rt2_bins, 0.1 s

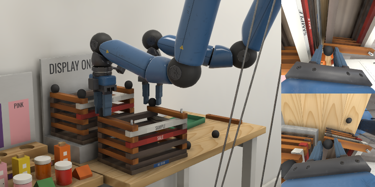R 454 29 978, 1 0 -100, -95 -31 -1, 39. L 476 253 977, 0 0 -100, -99 17 0, 38. Base. Camera -595 1233 1323, 66 -72 -19, -74 -68 -1

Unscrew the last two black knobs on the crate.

0 128 128 128 128 128 83 150 128 128 128 128 128 82 153 128 128 128
